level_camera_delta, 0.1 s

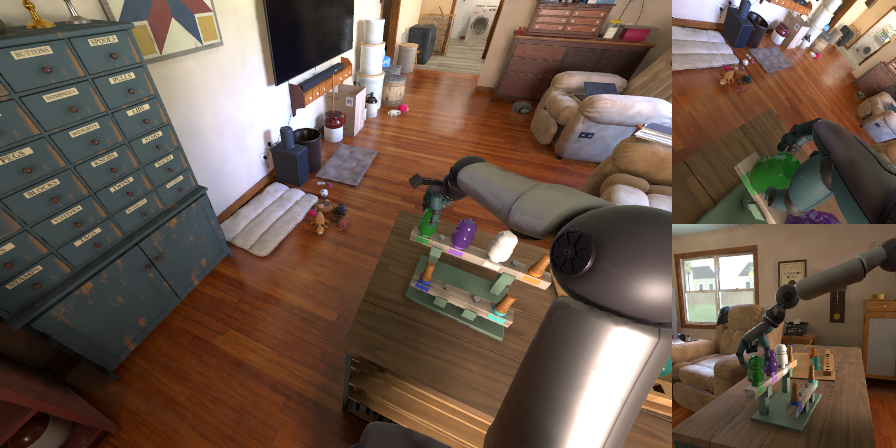R 278 513 578, 1 100 -3, 8 3 100, 49, tips 15 15 125, 24 78 125, 6 78 126, -9 40 64, -21 39 58. Base. Camera 734, 0 69 73, 100 0 0

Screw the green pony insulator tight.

R501496501502436502498t500500500i499497500m500497500r499500502l500500500 B500500500
